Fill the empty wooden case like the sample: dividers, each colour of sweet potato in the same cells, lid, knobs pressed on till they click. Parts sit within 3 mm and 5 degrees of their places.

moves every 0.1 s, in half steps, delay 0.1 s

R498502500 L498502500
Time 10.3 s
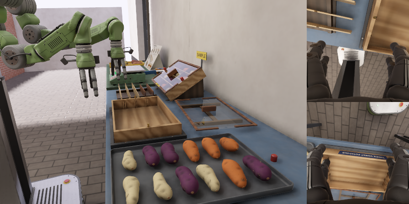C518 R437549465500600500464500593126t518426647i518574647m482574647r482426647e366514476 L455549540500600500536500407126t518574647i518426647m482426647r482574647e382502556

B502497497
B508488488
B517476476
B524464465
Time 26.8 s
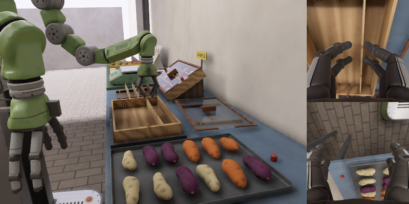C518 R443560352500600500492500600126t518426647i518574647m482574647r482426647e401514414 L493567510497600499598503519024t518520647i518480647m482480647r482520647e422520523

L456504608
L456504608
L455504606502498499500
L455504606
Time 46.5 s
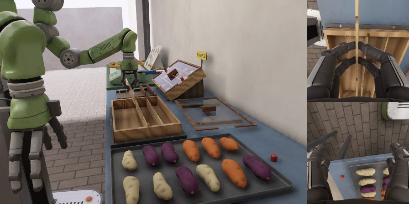C518 R443560352500600500492500600126t518426647i518574647m482574647r482426647e401513414 L471563523497600500598503521000t519504646i518492646m482492646r482505645e400523530

L499502389
L500504391
L501506393496500501500
L501512401
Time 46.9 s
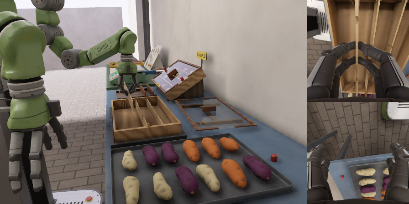C518 R443560352500600500492500600126t518426647i518574647m482574647r482426647e401513414 L471563500496600501598504521000t519504646i518492646m482492646r482505645e404523524

L501518414
L500528446
L499532477
L499522498
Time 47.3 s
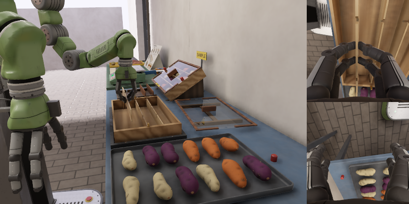C518 R443560352500600500492500600126t518426647i518574647m482574647r482426647e401513414 L471567483495600500598505521000t519504646i518492646m482492645r482505645e408524517

Le497480503
L499502502
hold
Le499476502
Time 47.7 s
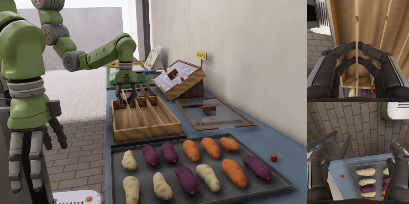C518 R443560352500600500492500600126t518426647i518574647m482574647r482426647e401513414 L471569482495600499598505521000t519504646i518492646m482492645r482505645e408525517

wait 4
L499500502
hold
hold
Lt500463471i500550452r500454457
hold
L499500502
L499496502498502499500
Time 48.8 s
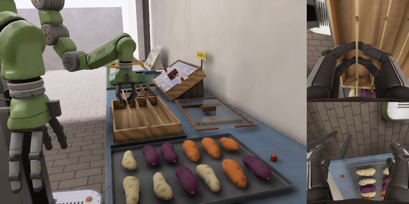C518 R443560352500600500492500600126t518426647i518574647m482574647r482426647e401513414 L471569482495600499598505521000t519504646i518492646m482492645r482505645e408526517

L498498501497502497500
L498506501
L498514501
L498514501498500501500
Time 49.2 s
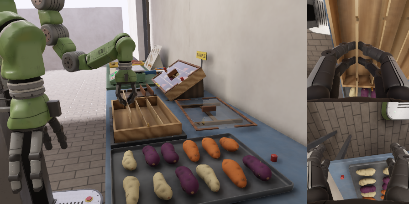C518 R443560352500600500492500600126t518426647i518574647m482574647r482426647e401513414 L471570482496600498598504520000t519504646i518492646m482493645r482505645e407526518

L499512502
L499508504
L498504507
L497506505502500499500
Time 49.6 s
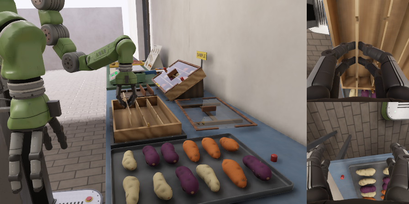C518 R443560352500600500492500600126t518426647i518574647m482574647r482426647e401513414 L471571483496600497598504520000t519504646i518492646m482493645r482505645e407527518

L499510502504500501500
L500514500506500500500
L500514500
L498514501
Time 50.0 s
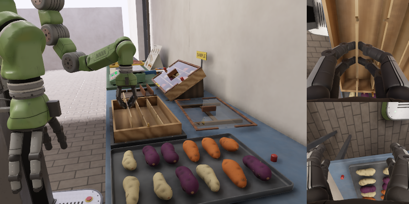C518 R443560352500600500492500600126t518426647i518574647m482574647r482426647e401513414 L472573483496600500598504520000t519504646i518492646m482493645r482505645e407527518

L498512501
L498512501
L498512501
L498514501
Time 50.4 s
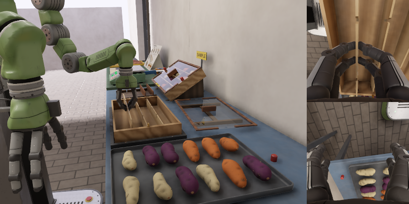C518 R443560352500600500492500600126t518426647i518574647m482574647r482426647e401513414 L471576483496600500598504520000t519504646i518492646m482493645r482505645e407527518

L498514501
L498514501
L498512501
L498514501
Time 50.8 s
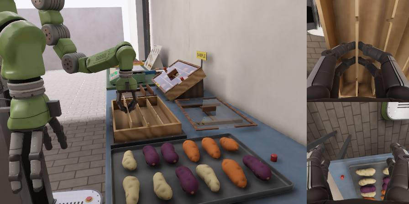C518 R443560352500600500492500600126t518426647i518574647m482574647r482426647e401513414 L471578483496600500598504520000t519504646i518492646m482493645r482505645e407528518

L499514502
L499512502
L498512501
L498514501
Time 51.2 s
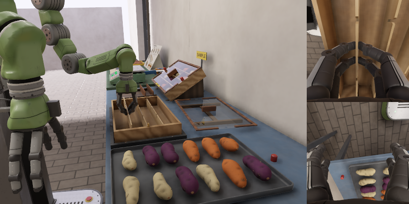C518 R443560352500600500492500600126t518426647i518574647m482574647r482426647e401513414 L471580483496600501598504520000t519504646i518492646m482493645r482505645e406528518

L498514501
L499514502
L498512501
L498512501
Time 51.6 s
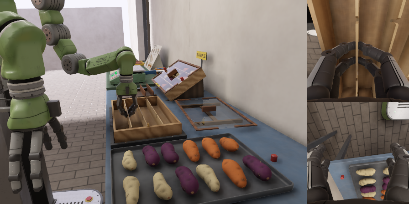C518 R443560352500600500492500600126t518426647i518574647m482574647r482426647e401513414 L471583483496600500598504520000t519504646i518492646m482493645r482505645e406529518

L498512501
L499512502t500477486i500534477m500533478r500470480
Lt500498499i500504499m500504499r500496499
Lt500501500i500499500m500499500r500501500
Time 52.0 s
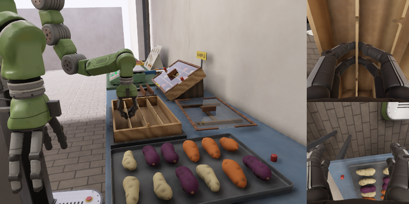C518 R443560352500600500492500600126t518426647i518574647m482574647r482426647e401513414 L471585483496600500598504520000t519505646i518492646m482492646r482505645e406529518

Lt500501500i500499500m500499500r500501500
Lt500501499i500499499m500499499r500501499
Lt500502499i500499499m500499499r500501499
Lt500509500i500493500m500493500r500508500
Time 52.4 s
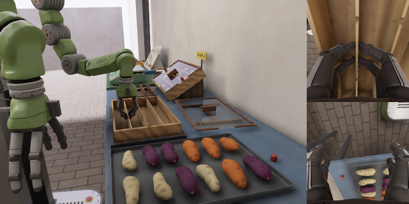C518 R443560352500600500492500600126t518426647i518574647m482574647r482426647e401513414 L471585483496600500598504520002t519508646i518489646m482490646r482508645e406529518

Lt500510501i500491501m500491501r500510501
Lt500507501i500494501m500494501r500508501
Li500499500m500498500r500503501
Li500501500
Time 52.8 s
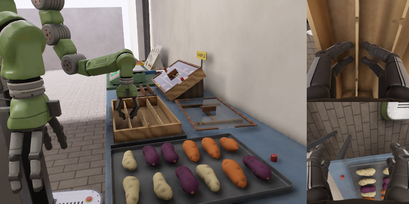C518 R443560352500600500492500600126t518426647i518574647m482574647r482426647e401513414 L471585483496600500598504520019t519517647i518482647m482482646r482517646e406529518

Lm500501500
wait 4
L498486501t500503500i500497500m500497500r500503500
L499468502
L500448508r500503500
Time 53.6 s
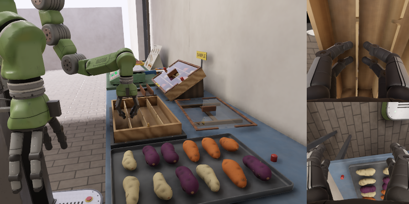C518 R443560352500600500492500600126t518426647i518574647m482574647r482426647e401513414 L471583483496600500598504520021t519519647i518482647m482482646r482518647e406529518

L500436521
L503436551
L506448582
L508468602
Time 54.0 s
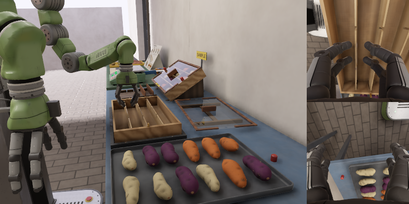C518 R443560352500600500492500600126t518426647i518574647m482574647r482426647e401513414 L472571490497600500598503520024t519520647i518480647m482480646r482520647e406527520

L509486612500500500500
L511498616
L511500616502500499500
L509502617
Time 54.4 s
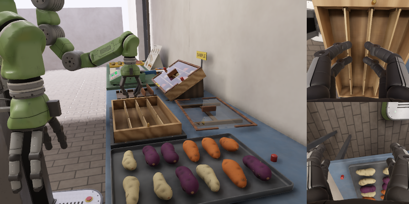C518 R443560352500600500492500600126t518426647i518574647m482574647r482426647e401513414 L474567512497600499598503520024t519520647i518480647m482480646r482520647e404526526

L509504617
L509504617501500498500
L511502616
L511502616
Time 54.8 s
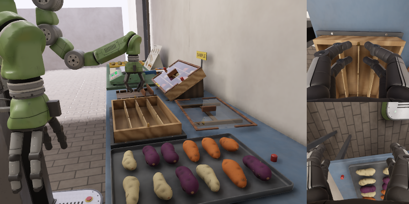C518 R443560352500600500492500600126t518426647i518574647m482574647r482426647e401513414 L476567536498600499598502520024t519520647i518480647m482480646r482520647e403525532

L511502616
L509502617504498499500
L508502615
L510502614501500498500
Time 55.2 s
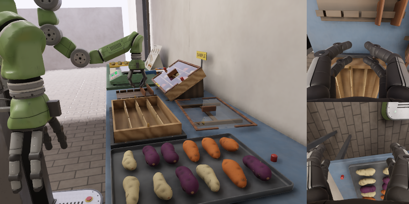C518 R443560352500600500492500600126t518426647i518574647m482574647r482426647e401513414 L478567560498600500598502520024t519520647i518480647m482480646r482520647e407523539

L511500616
L510502614
L509504612
L508510608
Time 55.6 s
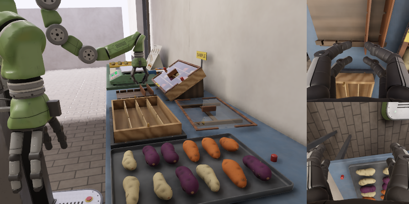C518 R443560352500600500492500600126t518426647i518574647m482574647r482426647e401513414 L481568586499600499598501520024t519520647i518480647m482480646r482520647e415519551

L509516598501498498500
L507524569
L504526539
L500518515
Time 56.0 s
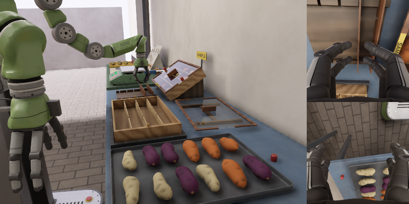C518 R443560352500600500492500600126t518426647i518574647m482574647r482426647e401513414 L482571601499600499598501521024t519520647i518480647m482480646r482520647e419517558

L499508502
hold
hold
hold
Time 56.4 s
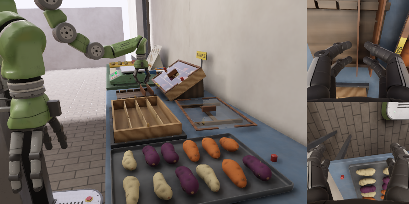C518 R443560352500600500492500600126t518426647i518574647m482574647r482426647e401513414 L483572602500600500598500521024t519520647i518480647m482480646r482520647e420517559

hold
hold
hold
L499502498
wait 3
L498516499
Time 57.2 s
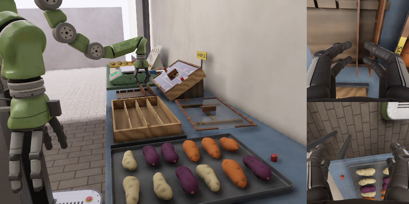C518 R443560352500600500492500600126t518426647i518574647m482574647r482426647e401513414 L483573602500600500598500521024t519520647i518480647m482480646r482520647e420517559

L498532499
L498546499502502499500
L498552499t500497500i500503500m500503500r500497500
L498546499t500495500i500505500m500505500r500495500
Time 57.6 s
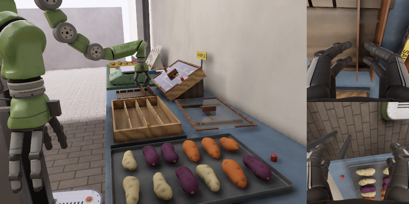C518 R443560352500600500492500600126t518426647i518574647m482574647r482426647e401513414 L483579602500600500598500520024t519520647i518480647m482480646r482520647e419518558

L498532499t500495500r500495500
L498516501t500495500i500505500m500505500r500495500
Lt500495500i500505500m500505500r500495500
Lt500495500i500505500m500505500r500495500
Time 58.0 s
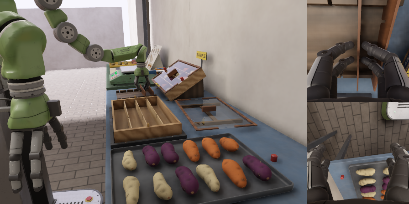C518 R443560352500600500492500600126t518426647i518574647m482574647r482426647e401513414 L482585601500600500598500520012t519514647i518486647m482486647r482514647e419519558

Lt500495500i500505500m500505500r500495500
Lt500495500i500505500m500505500r500495500
L500502500t500495500i500505500m500505500r500495500
Lt500500499i500501500m500503500r500495500
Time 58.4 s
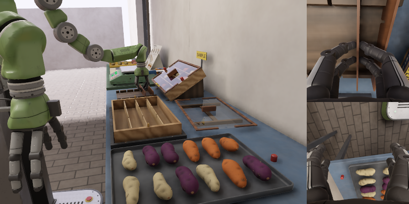C518 R443560352500600500492500600126t518426647i518574647m482574647r482426647e401513414 L482585601500600501598500520002t519508647i518490647m482491647r482509647e419519558

Lt500484492i500523488m500522488r500478488
Lt500470480i500541469m500541469r500460469
L498502501t500462469i500550451m500550450r500451450
L498498501t500463470m500549452r500452453
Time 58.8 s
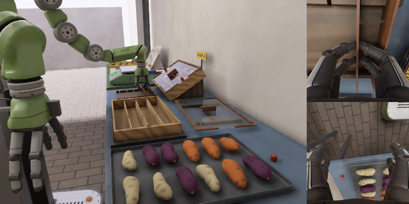C518 R443560352500600500492500600126t518426647i518574647m482574647r482426647e401513414 L483585601500600501598500520000t519506646i518493646m482493646r482506646e419519558

L498484501i500549453
L498464501t500465472m500549453r500453455
L498440501
L499424496498498501500
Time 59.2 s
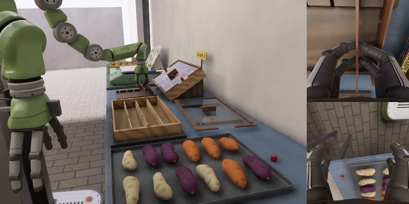C518 R443560352500600500492500600126t518426647i518574647m482574647r482426647e401513414 L482578601500600501598500520000t519505645i518492646m482493646r482506645e419518558

L501424477498492501500
L502438451500484500500
L504458424501474502500
L504474403499466502500
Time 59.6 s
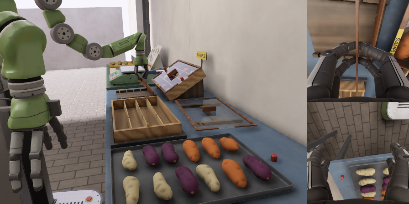C518 R443560352500600500492500600126t518426647i518574647m482574647r482426647e401513414 L483565595501600501596499528000t519505645i518492646m482493646r482506645e418517556

L504490392499462502500
L506498389499460503500
L505502388499460503500
L504502390498460501500
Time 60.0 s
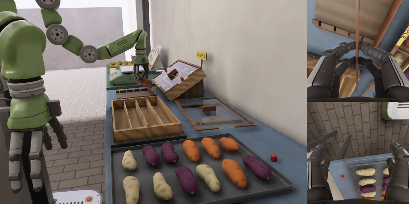C518 R443560352500600500492500600126t518426647i518574647m482574647r482426647e401513414 L484563570499600501583501555000t519505645i518492646m482493646r482506645e415520544

L504502390498460501500
L504504390496460501500
L506502389496462501500
L506502389498462501500
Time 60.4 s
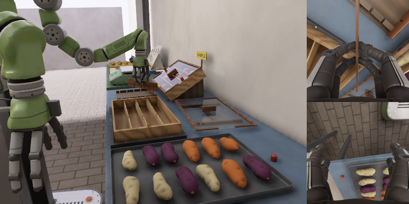C518 R443560352500600500492500600126t518426647i518574647m482574647r482426647e401513414 L485563550499600500567501574000t519505645i518492646m482493646r482506645e414522538

L504502392498460501500
L504502390496460501500
L506502389496460501500
L504502392498460501500t499465473i500550452
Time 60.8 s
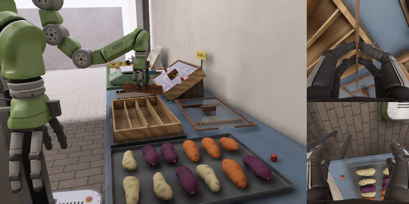C518 R443560352500600500492500600126t518426647i518574647m482574647r482426647e401513414 L487563524498600498540502591000t519505645i518492646m482493646r482506645e415524530

L504502392498460501500
L504502392498460501500
L504502390498460499500
L504500390498460499500
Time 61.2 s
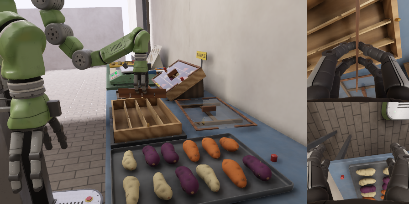C518 R443560352500600500492500600126t518426647i518574647m482574647r482426647e401513414 L488563505498600498516502599000t518505645i518492646m482493646r482506645e417524524

L504502392496460499500
L504504392496462499500
L504510396498466499500
L505516406498474499500
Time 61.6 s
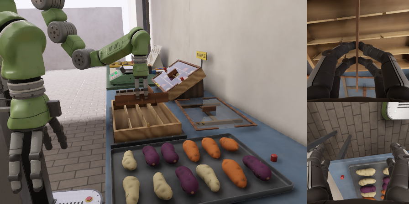C518 R443560352500600500492500600126t518426647i518574647m482574647r482426647e401513414 L489564482499600496489504599000t518505645i518492646m482493646r482506645e421523515

L502526439498484499500
L499532471
L498524494
hold
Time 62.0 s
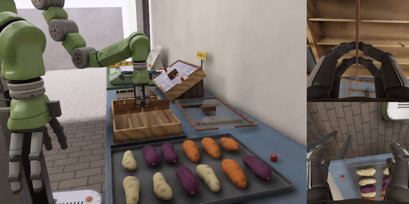C518 R443560352500600500492500600126t518426647i518574647m482574647r482426647e401513414 L489569470500600496479504598000t518505645i518492646m482493646r482506645e423521509

hold
hold
hold
hold
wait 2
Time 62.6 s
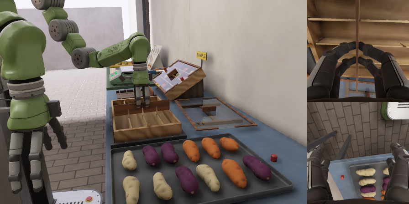C518 R443560352500600500492500600126t518426647i518574647m482574647r482426647e401513414 L489569471500600495480504598000t518505645i518493646m482493646r482506645e423521509

L497500503
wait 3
L499504502
L499508502500502500500t500466474i500550451m500549452r500453456
L499512502
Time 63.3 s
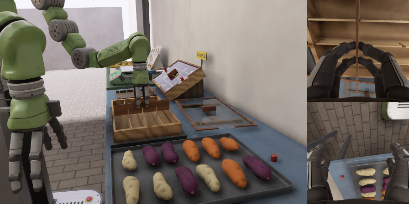C518 R443560352500600500492500600126t518426647i518574647m482574647r482426647e401513414 L489569471500600495480504598000t518505645i518492646m482493646r482506645e422522509

L498512501
L498512501
L498512501
L499512502
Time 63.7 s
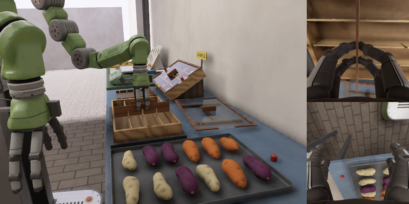C518 R443560352500600500492500600126t518426647i518574647m482574647r482426647e401513414 L489572471500600496480504598000t519505645i518493646m482493646r482506645e422522509

L499510502
L499512502
L498512501
L498514501
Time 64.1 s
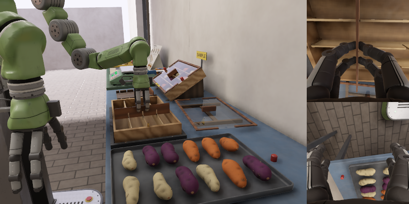C518 R443560352500600500492500600126t518426647i518574647m482574647r482426647e401513414 L489574471500600496480504598000t519505645i518493646m482493646r482506645e422522510

L498512501
L498512501499500498500
L498512501
L497514503
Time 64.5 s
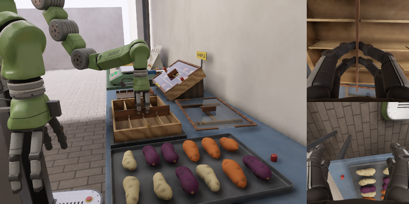C518 R443560352500600500492500600126t518426647i518574647m482574647r482426647e401513414 L489576471500600495480504598000t519505645i518493646m482493646r482506645e422522510

L499514502
L499514502
L498512501
L498512501
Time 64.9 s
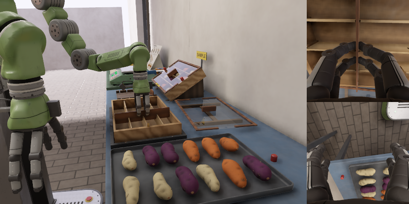C518 R443560352500600500492500600126t518426647i518574647m482574647r482426647e401513414 L489579471500600495480505598000t519505645i518493646m482493646r482506645e421523510

L498514501
L499514502
L499512502
L498512501
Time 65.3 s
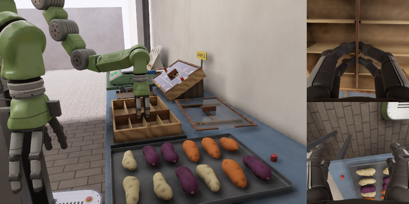C518 R443560352500600500492500600126t518426647i518574647m482574647r482426647e401513414 L489581471500600495480505598000t519505645i518493646m482493646r482506645e421523510

L498514501
L498514501
L499512502
L499512502
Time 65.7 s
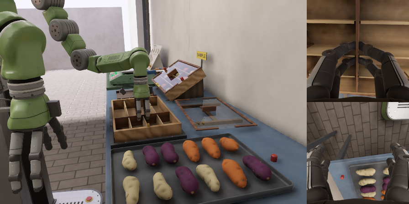C518 R443560352500600500492500600126t518426647i518574647m482574647r482426647e401513414 L489584471500600495480505598000t519505645i518493646m482493646r482506645e421523510

L498510501
L498510501t500479488i500534477m500533478r500469480
Lt500498499i500504499m500504499r500496499
Lt500501500i500499500m500499500r500501500
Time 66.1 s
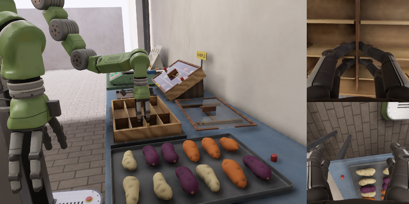C518 R443560352500600500492500600126t518426647i518574647m482574647r482426647e401513414 L489585471500600495480505598000t519505645i518493646m482493646r482506645e421523510

Lt500501500i500499500m500499500
Lt500501499i500499499m500499499r500501499
Lt500502499i500499499m500499499r500501499
Lt500508500i500493500m500493500r500508500
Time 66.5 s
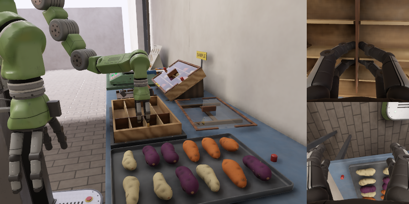C518 R443560352500600500492500600126t518426647i518574647m482574647r482426647e401514414 L489586471500600495480505598002t519508645i518490646m482490646r482508646e421523510

Lt500509501i500492500m500492500r500510500
Li500495501m500494501r500508501
Lt500502501r500503501
hold
